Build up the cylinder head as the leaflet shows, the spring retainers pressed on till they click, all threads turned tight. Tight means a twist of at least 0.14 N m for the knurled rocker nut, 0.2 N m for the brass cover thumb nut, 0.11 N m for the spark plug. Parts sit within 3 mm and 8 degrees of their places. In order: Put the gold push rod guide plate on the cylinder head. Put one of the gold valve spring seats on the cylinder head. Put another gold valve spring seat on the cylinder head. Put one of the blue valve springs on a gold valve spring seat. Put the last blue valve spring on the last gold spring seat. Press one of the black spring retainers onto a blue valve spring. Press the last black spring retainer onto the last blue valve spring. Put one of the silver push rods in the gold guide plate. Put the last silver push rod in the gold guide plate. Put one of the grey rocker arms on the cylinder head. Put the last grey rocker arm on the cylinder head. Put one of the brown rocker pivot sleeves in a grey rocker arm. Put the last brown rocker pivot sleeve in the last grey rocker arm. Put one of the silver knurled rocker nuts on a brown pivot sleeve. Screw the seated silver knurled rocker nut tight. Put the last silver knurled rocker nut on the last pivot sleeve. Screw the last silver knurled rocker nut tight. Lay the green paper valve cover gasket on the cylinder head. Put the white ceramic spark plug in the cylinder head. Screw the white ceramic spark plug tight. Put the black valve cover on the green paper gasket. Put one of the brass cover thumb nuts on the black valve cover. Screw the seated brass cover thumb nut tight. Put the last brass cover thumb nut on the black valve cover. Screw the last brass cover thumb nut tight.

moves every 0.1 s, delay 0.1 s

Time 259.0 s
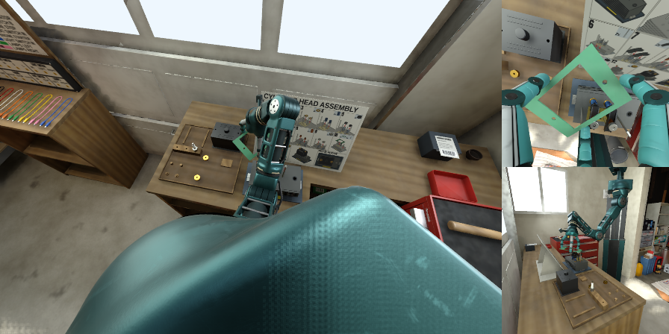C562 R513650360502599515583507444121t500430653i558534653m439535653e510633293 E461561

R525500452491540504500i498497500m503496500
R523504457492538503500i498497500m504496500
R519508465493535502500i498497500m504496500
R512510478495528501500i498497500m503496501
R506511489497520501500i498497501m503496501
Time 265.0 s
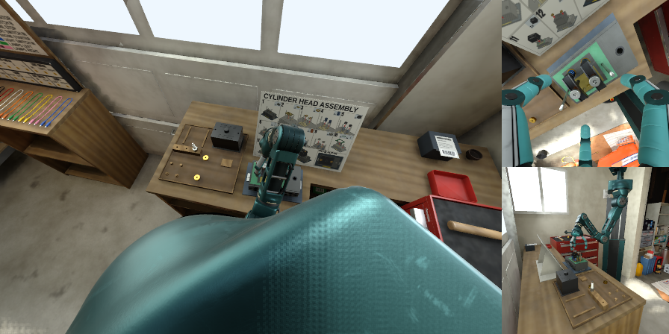C562 R520654339500600500525500403115t500435652i558534653m443533653e508642276 E461561

R449485517500487500500t500503500i491495500m510494500
R448491519500486501500t500504500i491495500m510494500
R448498522500485501500t500506500i490494500m510494500
R450504524500484501500t500508500i490494500m510494500
R452510525500482500500t500508500i490494500m510494500
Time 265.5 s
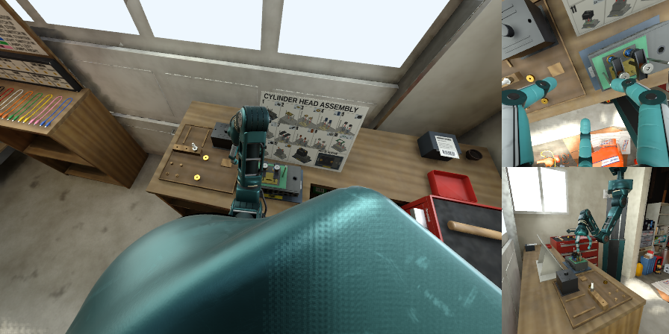C562 R494649348500600500549500413089t500443652i545526653m457525653e500638286 E461561

R453513525501482501500t500508500i490494500m510494500
R453513525501483501500t500510500i489494500m511494500
R452513526501483501500t500512500i489494500m511494500
R451512526501483500500t500512500i489494500m511494500
R451511525501484500500t500512500i489494500m506497500
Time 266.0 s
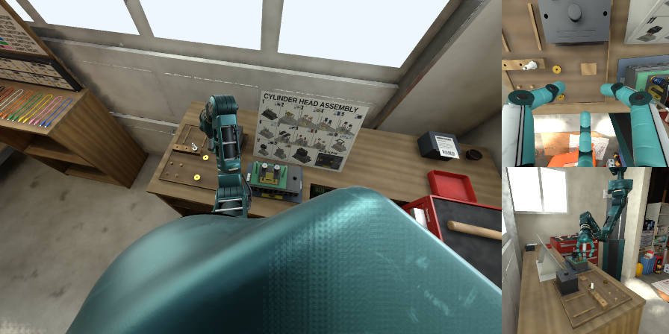C562 R469656362500600499574499433056t500458653i530517653m472516653e490633294 E461561

R450511525501484501500t500512500i495497500m505497500
R451512524501485501500t500512500i495497500m503498500
R454516522501485501500t500503499i494497498m506496498
R459520520501486501500t500511496i482489492m518490492
R472522514501489501500t500503500i499500500m501500500
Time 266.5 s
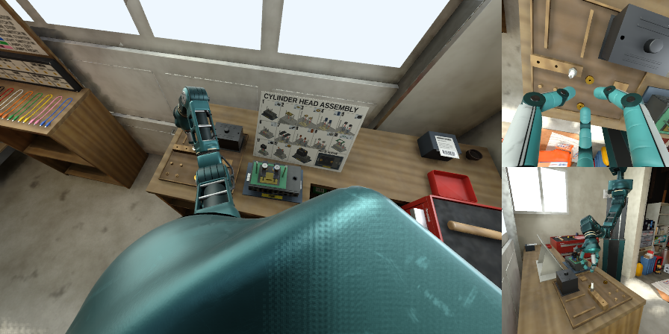C562 R443663374501600499590499456032t500472652i520511652m480511652e478622304 E461561

R486520507501492501500t500510497i491495496m508495496
R496514503t500498502i509505504m491505504
hold
Rt500496502
hold
